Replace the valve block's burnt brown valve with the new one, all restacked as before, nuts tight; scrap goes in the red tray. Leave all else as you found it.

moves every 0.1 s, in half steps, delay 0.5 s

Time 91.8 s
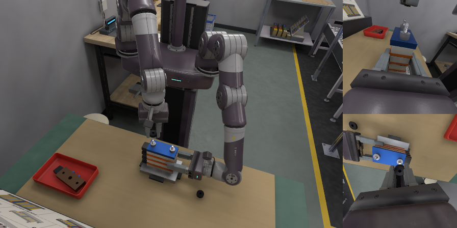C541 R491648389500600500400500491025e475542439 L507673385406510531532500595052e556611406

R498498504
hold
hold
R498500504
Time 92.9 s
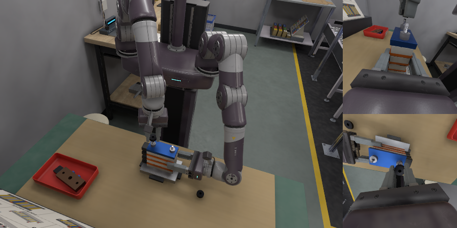C541 R491653390500600500400500491025e476545437 L507673385406510531532500595052e556611406

R498500504500550500500 L504496502
R500500504500594500500 L512496500
R500500502500616500500 L522496495
R500500502500620500500 L532494491
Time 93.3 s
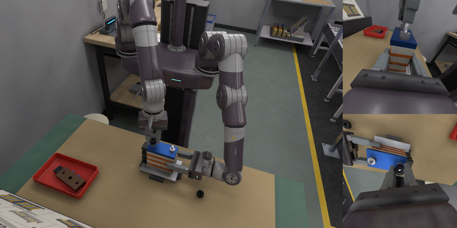C541 R491657390500600500400500491025e476548435 L507673385406511531532500595066e556610406

R500500502500620502500 L538488489
R500500502500620502500 L540482489
R500500502500618500500 L536476491
R500500502500620500500 L532474493
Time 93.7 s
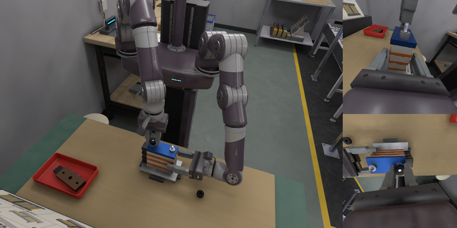C541 R491657390500600500404500527025e476548435 L509673384406511532532500595066e557611406

R498500502500620502500 L522478495
R498500502500620502500 L512484498
R498500502500620500500 L504492500
R498500502500620500500
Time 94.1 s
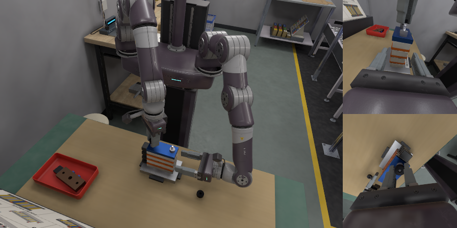C541 R491657390500600500461500592025e476548435 L516671382406511531531500595066e561611405

R498500502500620500500
R498500502500618500500
R498500502500620502500
R498500502500620502500
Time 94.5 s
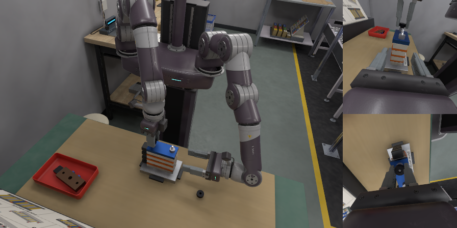C541 R491657389500600500548500588025e476548435 L522667380406511531531500595066e564608405

R498500502500620502500
R498500502500618502500
R498500502500618502500
R498500502500620502500
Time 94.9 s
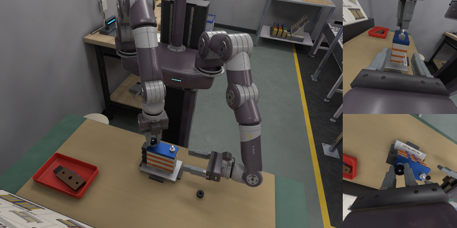C541 R491657389500600500598500517025e476548435 L522666380406511531532500595066e564608405

R498500504500620502500
R498500504500620502500
R498500504500620502500
R498500504500620502500
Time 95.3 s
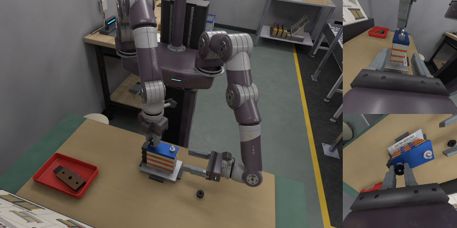C541 R491657389500600500575500434025e476549435 L522666380406511531532500595066e564608405

R498500504500618502500
R498500504500610502500
R498500504500570502500
R498500504500526502500
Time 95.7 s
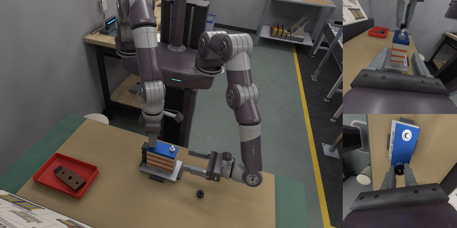C541 R491657390500600500495500400025e476548436 L522666380406511531532500595066e564608405

hold
L500496502
hold
hold
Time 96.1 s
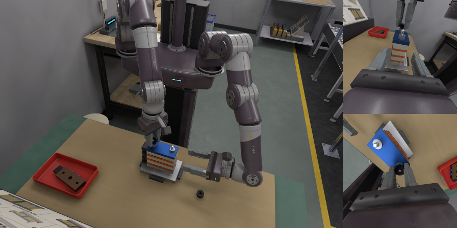C541 R491657390500600500420500440025e476548436 L522666380406511531532500595066e564608405

R498500504500500500513 L496506496512494492500
R498500504500492500500 L495512486523488481500
R498498502500450502500 L493514472535478477500
R500498500500404500500 L490512456543468474497
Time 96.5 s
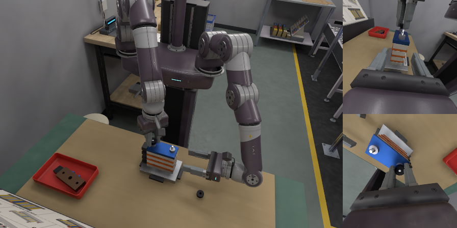C541 R491657390500600500414500449025e476548436 L522666380406511531532500595066e564608405

R500498502500384500500 L488504434553454476500
R498498502500382500500 L487496416561442480500
R498498502500380498500 L491484406564434490500
R498498502500380498500 L496476404562432500500
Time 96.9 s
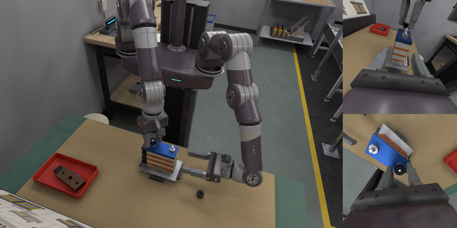C541 R491658390500600500415500448038e476549436 L522668378405514529527489596066e565607405

R498498502500382500500 L505470406556432508500
R498498502500380500500 L513464405555432514500
R500498502500380500500 L522458403557428524500
R500498502500380500500 L532454401557424532497
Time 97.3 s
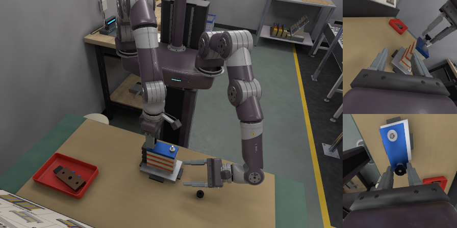C541 R491658390499600500478500403038e477549436 L519669364403523506493450586063e564602403

R498498504502380500500 L537458415551430534500
R498498502502382500500 L539464431545438534500
R498498502500382498500 L546466436544438540500
R498498502500380498500 L554466440546434548500
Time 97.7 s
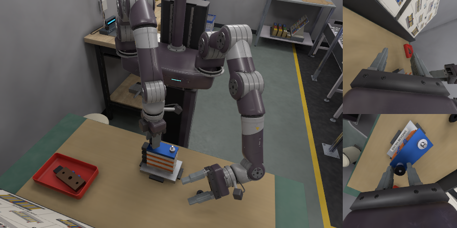C541 R491658390499600500562500422038e476549436 L520664344408525470463418545063e563595402

R498498504500380500500 L560470448546434554500
R500498504500380500500 L562472456544434558500
R500498502500380500500 L559478468538438557500
R498498502500380500500 L553484478534442555497
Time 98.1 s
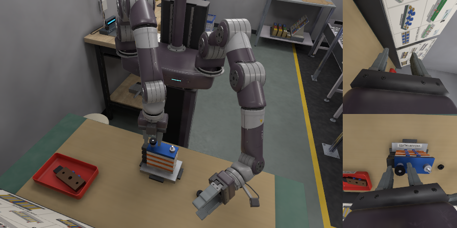C541 R491658390499600500600501500038e476549436 L528656325426523437477403491060e562587402

R498498502500382500500 L552490488534442559497
R498498502500382500500 L550492494534440563500
R500498502500382498500 L544496500530442561500
R500498502500380498500 L536498509526446557500
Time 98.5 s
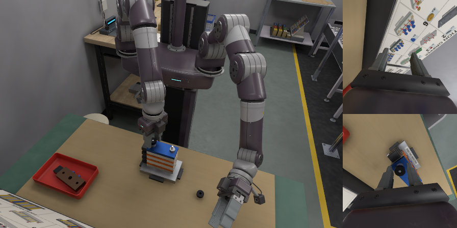C541 R491658390500600500562500578038e476549436 L540650313453525416527413459060e560579402

R498498502500380500500 L531504515526446559500
R498498504500380500500 L527506521526444565500
R498498504500380498500 L519510531529440571500
R498498502500390498462 L509512538529438573497
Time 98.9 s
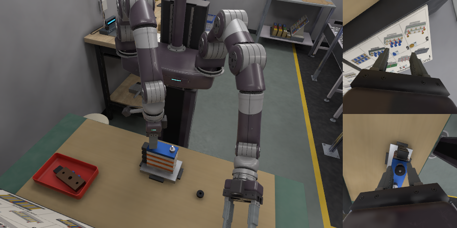C541 R491658389500600500478500598038e476549436 L552649309479533408577448463057e557573403

R498498502498430500500 L497512540529438571500
R500500502498484500500 L488514544528442567500
R498500502500546500500 L478512549528442563500
R498500502500596500500 L470512553530442561500
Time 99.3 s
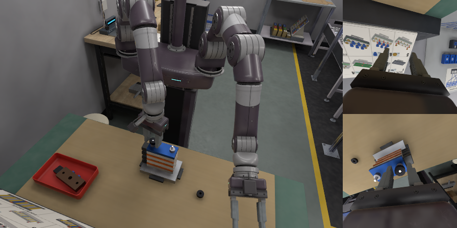C541 R491658390500600500410499543038e476549436 L559650312497547412600494494057e555566404

R498500502500618500500 L466514557532444557500
R500500502500616500500 L470512559532444549497
R500500502500586500500 L476508547525456535500
R500500502500556500500 L483504533519468523500
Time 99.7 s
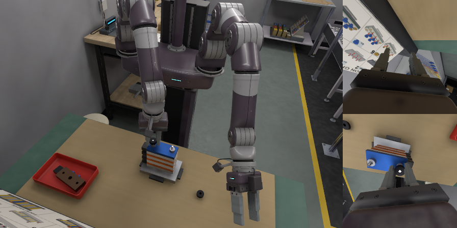C541 R491658389500600500400500493026e476549436 L559653320506565424582541541054e552559405

R500500502500542500500 L489504526515474517500
R500500502500540500500 L491504526513476514500
R500500502500538502500 L491504528513476514500
R500500502500538502500 L489504526513476514500
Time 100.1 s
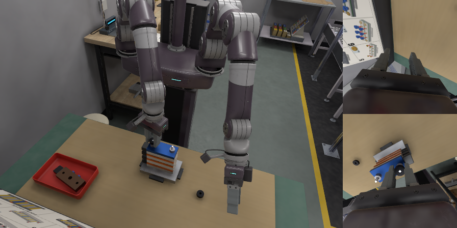C541 R491658389500600500424500565026e476549436 L553656332503582443535552578054e549554408

R500500502500536500500 L489504524512478512500
R500500502500534500500 L493504524512480508500
R500500502500532500500 L497502522510480506500
R500500502500532500500 L497500522510480508500
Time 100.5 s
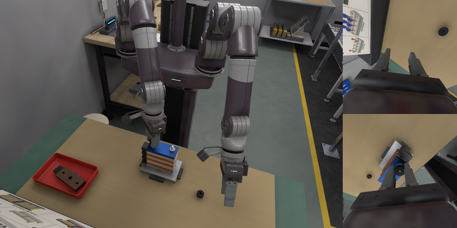C541 R491658390500600500453500588026e476549436 L551657338501588453509546588051e548549405

R500500502500532500500 L495500522510480508500
R500500502500532500500 L495502520508480508500
R500500502500534500500 L495502520510480508500
R500500502500558500500 L493504540518460511500
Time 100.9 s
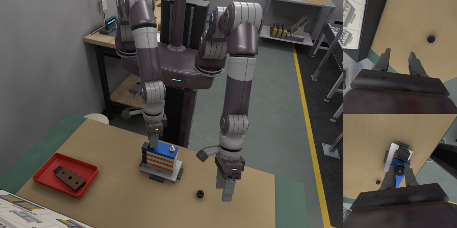C541 R491658390500600500479500598026e476549436 L549659343501592462490538592051e547547404

R500500502500594500500 L490508564531434517497
R500500502500614500500 L491510570533426515500
R500500502500618502500 L492510562530434509500
R500500502500618502500 L494514544522452505500
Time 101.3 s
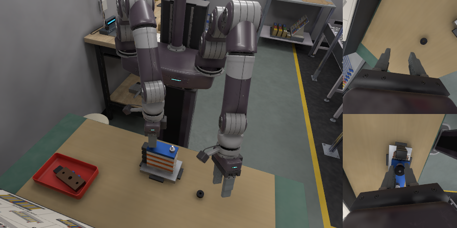C541 R491658390500600500503500600026e476549436 L548659347501595469474530592051e547547404

R500500502498620500500 L491518526516468501500
R500500500498620500500 L482532507510482500500
R498500500498620500500 L474546491
R498500500498620502500 L469554483
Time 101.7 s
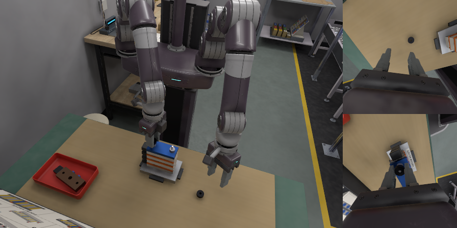C541 R491658390500600500561500579026e476549436 L546661358500599487436510576048e546546405

R498500500500620502500 L467556481
R498500502500618500500 L473544485
R498500502498618500500 L482528491
R498500502498620502500 L490514494
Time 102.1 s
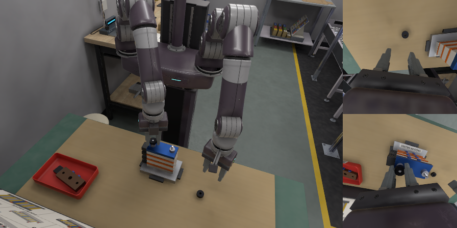C541 R491658390500600500600500502026e476550436 L544666364500600500418500557048e545550402

R498500502498620502500
R498500502500620500500
R498500502500620500500
R498500502500618500500
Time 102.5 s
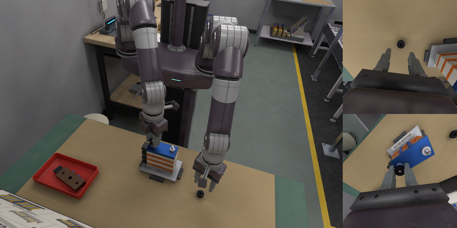C541 R491658390500600500564500423026e476550436 L538678360500600501418500557048e541560396

R498500502500618502500
R498500502500584502500
R498500502498536500500
R498500502498508500500
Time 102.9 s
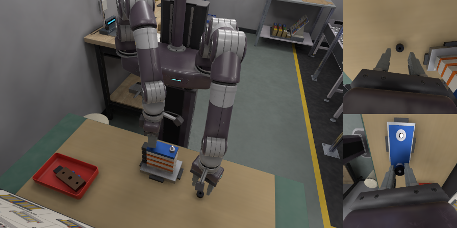C541 R491658390500600500479500402026e476550436 L537680359500600500418500557048e540562396

hold
hold
hold
hold
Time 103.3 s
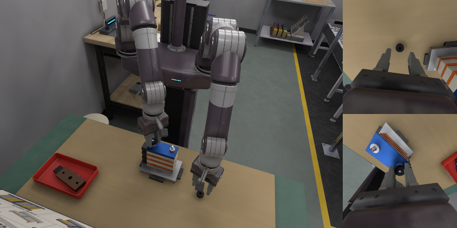C541 R491658390500600501416500446026e476550436 L537680359500600500418500557048e540562396

L500498500
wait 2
R498500502500500500511 L498508502
R498500502500492500500 L498520502
R498498502500450500500 L498534502
R500496502500404500500 L500542502
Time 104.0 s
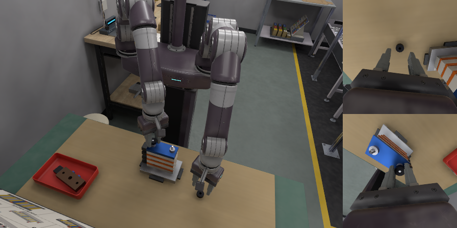C541 R491658389500600500414500449026e476550436 L537680359500600500418500557048e540562396

R500498502498384500500 L500540502
R500498502500380500500 L500534502
R498498504500380500500 L498522502
R498498504500380498500 L498512502498500500460
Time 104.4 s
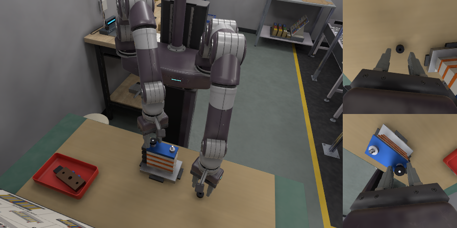C541 R491658389500600500415500448037e476550436 L537682359500600501418500557048e540564395

R498498504500382498500 L498504504498500500460
R498498502500382500500 L498498504500500500460
R498498502500380500500 L500496502500500500490
R498498502502380500500 L500498502500500500490
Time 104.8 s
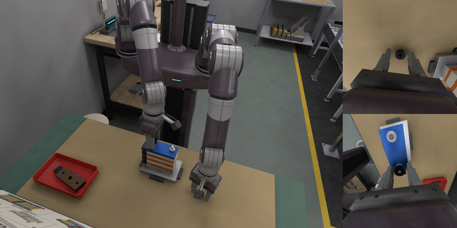C541 R491658389499600500478500403037e476550436 L537691359500600501418500557048e540572392

R498498502500380500500 L498498502500500500490
R500498502500382500500
R498498504500380500500
R498498504500380500500
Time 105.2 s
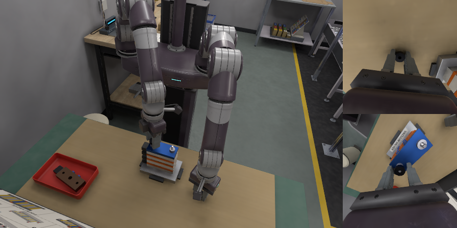C541 R491658389500600499562500422037e476550436 L537693359500600500418500557027e540573392

R498500504500382500500
R500498502500380500500
R500498502500380500500
R498498502500380500500
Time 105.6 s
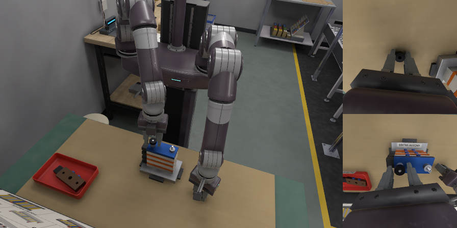C541 R491658389500600500600500500037e476550436 L537693359500600500418500557027e540574392

R498498502500382500500
R498498502500382500500
R498498504500380500500
R498498504500380500500
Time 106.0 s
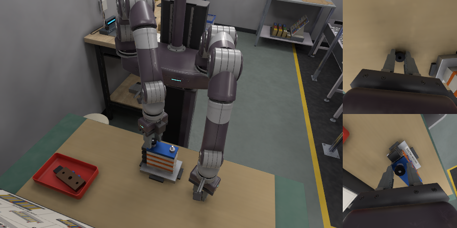C541 R491658389500600500562501578037e476550436 L537693359500600500418500557027e540574392

R500498502500380500500
R500498502500380500500
R498498502500380498500
R498498502500390498462
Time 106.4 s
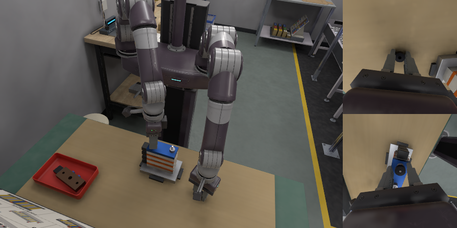C541 R491658389500600500489500599037e476550436 L537693359500600500418500557027e540574392

R498498504500432500500
R498498504500474500500
hold
R498498504500508500500
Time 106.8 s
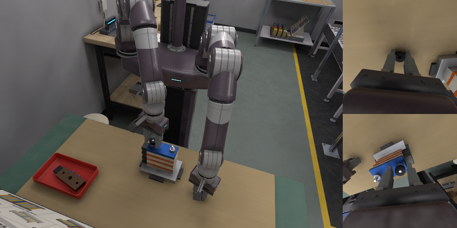C541 R491658389499600500410500543037e476550436 L537693359500600500418500557027e540574392

R498498504500552500500
R498498504500596500500
R498498504500616500500
R500498504500620502500
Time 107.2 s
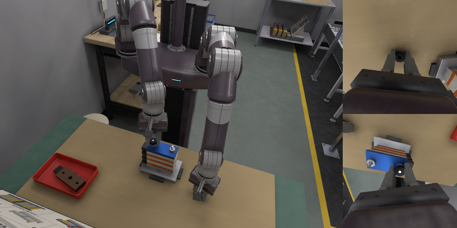C541 R491658389500600500400500491026e476550436 L537693359500600500418500557027e540574392

R500498504500618502500
R500498504500620500500
R500498502500620500500
R500498502500620500500
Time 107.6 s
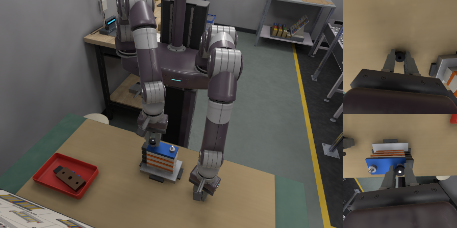C541 R491658389500600500401500517026e476550436 L537693359500600500418500557027e540573392

R500498502500618500500
R500498502500618500500 L500498502
R500498502500620500500
R500498500500622500500
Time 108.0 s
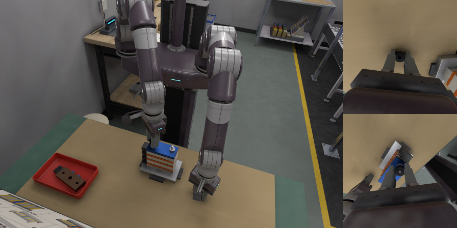C541 R491658389500600500461500592026e476550437 L537693359500600500418500557027e540574392

R500498500500620502500
R500498500500620502500
R500498500498620500500
R500500500498620500500
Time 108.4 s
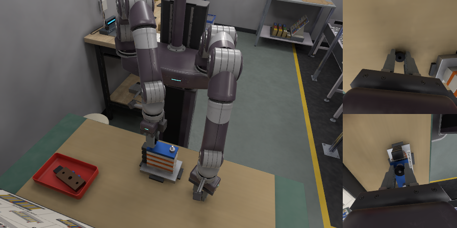C541 R491658390500600500547500588026e476550437 L537693359500600500418500557027e540574392

R498500500498620502500
R498500500498620502500
R498500500498618502500
R498500500500620500500
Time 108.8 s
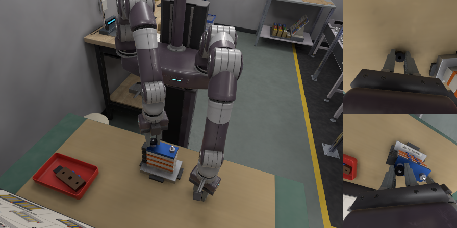C541 R491658390500600501599500517026e476550436 L537693359500600500418500557027e540574392

R498498500500620500500
R498500502500618500500
R498500502500620502500
R498500502500620502500
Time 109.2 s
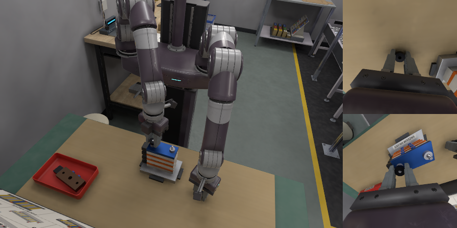C541 R491658390500600500575500434026e476550436 L537693359500600500418500557027e540574392

R498500502498620500500
R498500502498612500500
R498498502500570502500
R498498504500526502500
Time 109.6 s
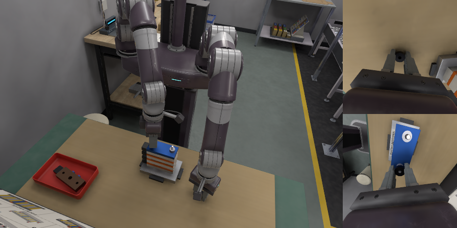C541 R491658390500600500495500400026e476550436 L537693359500600500418500557027e540574392

hold
hold
hold
hold
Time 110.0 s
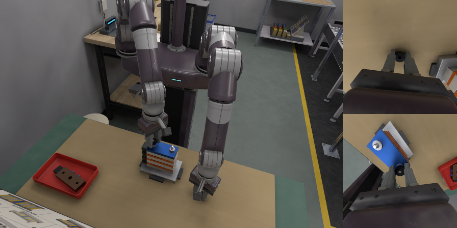C541 R491658389500600500420500440026e476550436 L537693359500600500418500557027e540574392

R498498504498500500511
hold
hold
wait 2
R498498502
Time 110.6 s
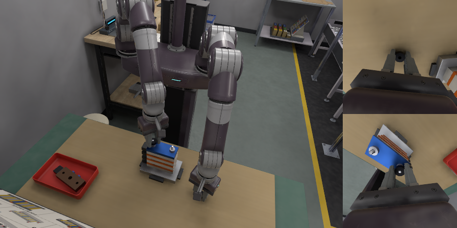C541 R491658389500600500414500450026e476550436 L537693359500600500418500557027e540574392

R498498500500474500500
R498498500500428500500
R498498502500398500500
R500498504500388500500
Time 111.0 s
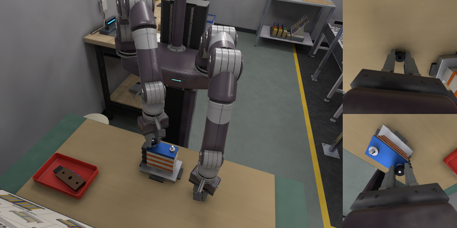C541 R491658390500600500414500450037e476550437 L537693359500600500418500557027e540573392

R500498504500386500500
R498500502500386500500
R498500502500386500500
R498498502502386500500
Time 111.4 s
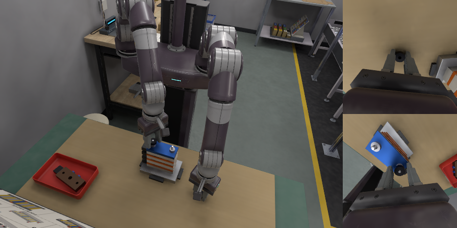C541 R491658389500600500428500430037e476550437 L537693359500600500418500557027e540574392

R498498504502386500500
R498498504500386498500
R498498502500388498500
R498498502500388500500
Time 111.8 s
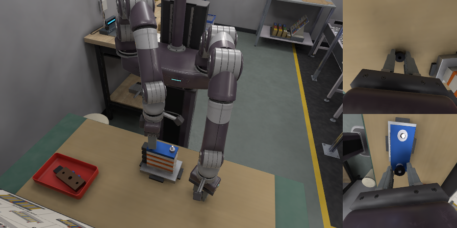C541 R491658389499600500505500400037e476550437 L537693359500600500418500557027e540574392

R500498502500386500500
R500498504500386500500
R498498504500386500500
R498498502500386500500
